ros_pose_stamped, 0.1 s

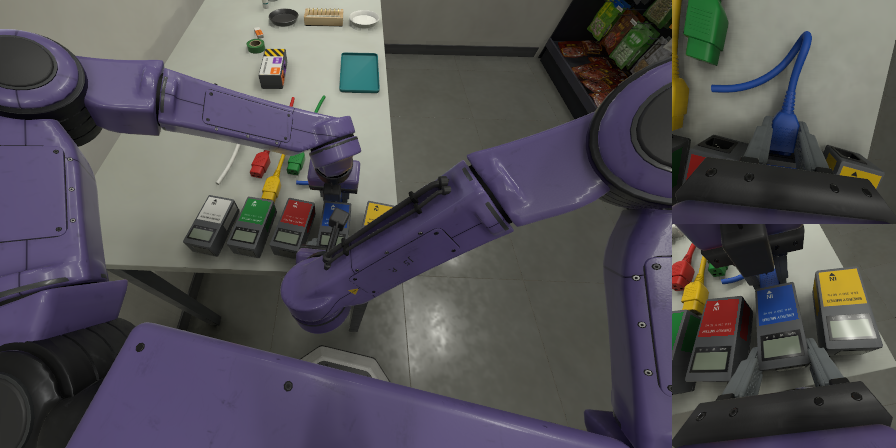R 354 77 33, 67 7 -74, 11 -99 0, 60. L 487 98 28, 24 3 -97, 10 -99 0, 33. Camera 116 15 541, 50 11 -86, 22 -98 0
right_pose: {position: {x: 0.3544, y: 0.0766, z: 0.0331}, orientation: {x: -0.930, y: -0.051, z: -0.362, w: 0.020}}
right_gripper: {position: 0.0597}
left_pose: {position: {x: 0.4871, y: 0.0981, z: 0.0285}, orientation: {x: -0.991, y: -0.052, z: -0.120, w: 0.007}}
left_gripper: {position: 0.0329}

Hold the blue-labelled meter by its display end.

right_pose: {position: {x: 0.3662, y: 0.0777, z: 0.0322}, orientation: {x: -0.929, y: -0.047, z: -0.367, w: 0.019}}
right_gripper: {position: 0.0496}
left_pose: {position: {x: 0.4732, y: 0.0962, z: 0.0259}, orientation: {x: -0.994, y: -0.052, z: -0.096, w: 0.007}}
left_gripper: {position: 0.0229}
